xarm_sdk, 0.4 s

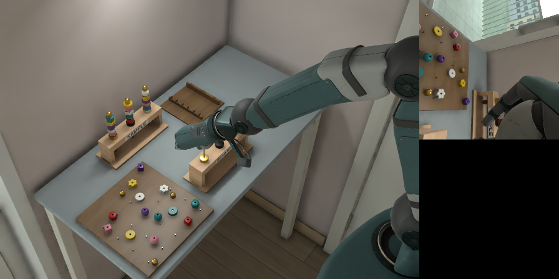R 553 166 159, 40 -30 -87, 59 80 0, 10, tips 15 29 124, 15 64 125, 6 43 74. Base. Camera -91 673 1090, 51 -44 -74, -64 -76 2
arm.set_servo_cartesian([552.8, 166.2, 158.9, -179.8, 29.9, 143.6])
arm.set_gripper_position(86)
arm.move_thumb(15.1, 29.1, 124.1)
arm.move_index(15.0, 64.4, 125.1)
arm.move_middle(6.2, 43.2, 73.9)
base.move(0.0, 0.0, 0.0)

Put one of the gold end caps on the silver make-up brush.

arm.set_servo_cartesian([543.0, 221.3, 78.2, -180.2, 30.2, 149.7])
arm.set_gripper_position(85)
arm.move_thumb(15.2, 28.9, 124.1)
arm.move_index(15.5, 64.0, 125.0)
arm.move_middle(5.7, 43.5, 74.0)
base.move(-0.3, 0.0, 0.0)
